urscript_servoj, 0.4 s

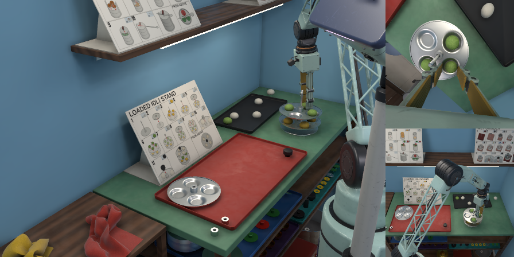R joints 53 32 103 -9 46 93, 449 -622 938, -8 -7 -99, 63 -77 0, 52. Torso joints 14. Camera -175 1226 1715, 51 -74 -43, -83 -56 -2
servoj([0.9306, 0.5537, 1.7919, -0.1486, 0.7956, 1.6306])
rq_move(179)
set_torso([0.014])

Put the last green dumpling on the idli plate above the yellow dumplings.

servoj([0.9306, 0.5483, 1.8029, -0.1491, 0.7902, 1.6286])
